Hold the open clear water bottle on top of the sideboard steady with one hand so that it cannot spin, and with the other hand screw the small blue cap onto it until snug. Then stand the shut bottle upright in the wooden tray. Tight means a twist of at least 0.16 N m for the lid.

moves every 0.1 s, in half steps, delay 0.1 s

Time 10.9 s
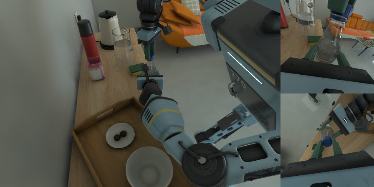C545 R503605408500600501444501417030e541527470 L503628413503525597600500497059e531607289

R500504500499536502500
R498504499500518500500
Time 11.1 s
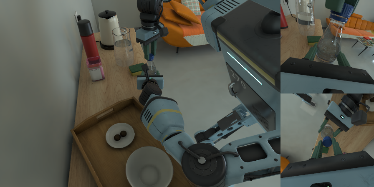C545 R503605408500600501429501430030e542526470 L503628413504525597600500496059e531607289

hold
L498500499500496500500
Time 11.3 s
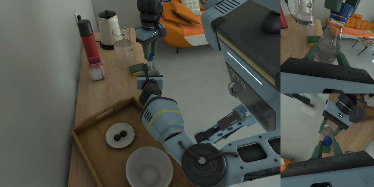C545 R503605408500600501425501434030e542526469 L503628413504525597600500496059e531607289

hold
hold
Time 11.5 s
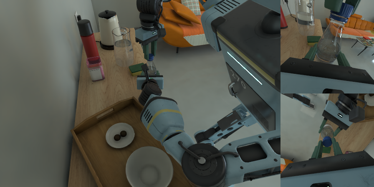C545 R503605408501600501425501434030e542526469 L503628413504525597600500496059e531607289

R498504499499504502526
hold
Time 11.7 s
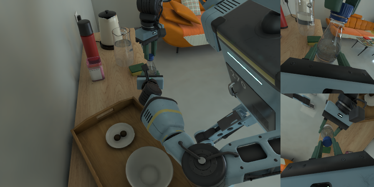C545 R503605408501600501425501434030e542526469 L503628413504525597600500496059e531607289

hold
hold
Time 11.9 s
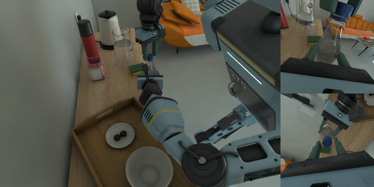C545 R503605408500600501424501435050e542526469 L503628413503525597600500497059e531607289

R500494500
R501474503e507502508
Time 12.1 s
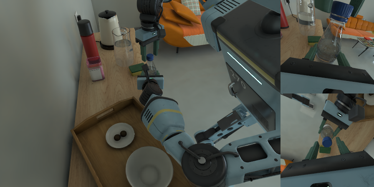C545 R503605408500600501424501435056e542526469 L503628413502525597600500498058e531607289

R502452505
R503440521
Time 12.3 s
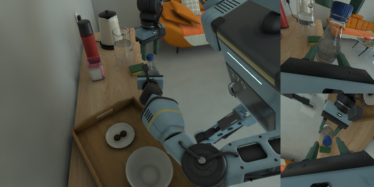C545 R503603408500600501424500435056e543526470 L503628413502525597600500498058e531607289

R502442541 L500496500
R504456555 L500476500
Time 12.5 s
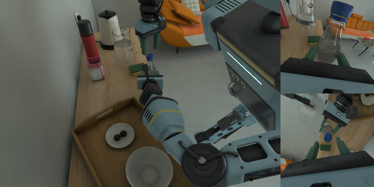C545 R503596410500600501424500435056e546525472 L503628413502525597600500498058e531607289

R505470563 L500450500
R503478562 L499426493
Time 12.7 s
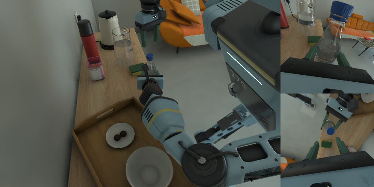C545 R503591415500600501424500436056e550527477 L503627413502525597600500498058e531605288

R502484555 L498414481
R503486544 L497418456502498501500
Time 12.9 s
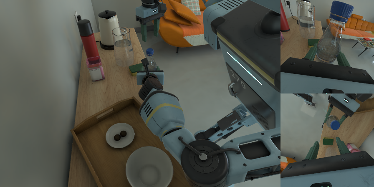C545 R504589422500600501424500436056e553529481 L503619412502525597600500498058e529599287

R503488535e514524527 L496434431e507450435
R503492521 L493460410500498500500e519474420
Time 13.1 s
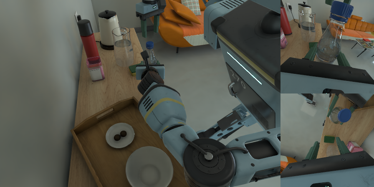C545 R504587427500600500424500436056e556532485 L503610409502525597600500498058e529593283

L494480399500498500500e530498412
L495496395501498498500e536514413
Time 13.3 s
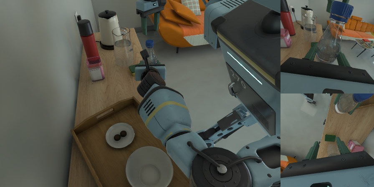C545 R504586430500600501424500436056e556534487 L502606402501525597600500499058e531589274

L494498395e541518416
L494500395500498500500
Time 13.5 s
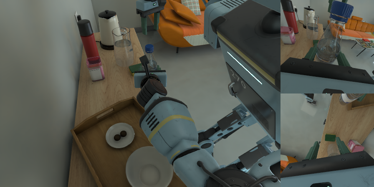C545 R504586430500600501424500436056e556534487 L502605388500525597600500500059e534590265

L494500395
R500500500 L494500395502498501500
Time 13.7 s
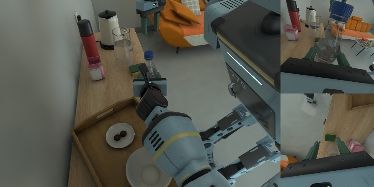C545 R504586430500600501424500436056e556534487 L501605379500525597600500501059e539591256

L494502395502498501500
L494506399500498500500e555512442
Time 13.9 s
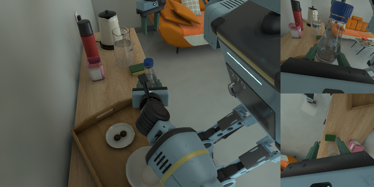C545 R504586430500600501424500436056e556534487 L500605365498525597600500502059e545593248

L495514406500498500500e550510453
L496536427
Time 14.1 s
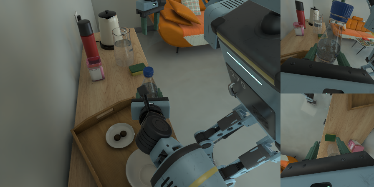C545 R504586430500600501424500436056e556534487 L500605354497525597600500503059e551595242

L497558452
L498564477
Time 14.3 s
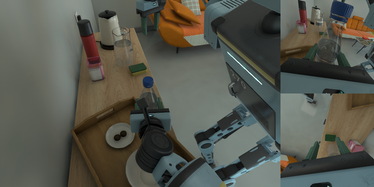C545 R504586430500600501424500436056e556534487 L499608346497525597600500503059e556597238

L499562493
L502550501
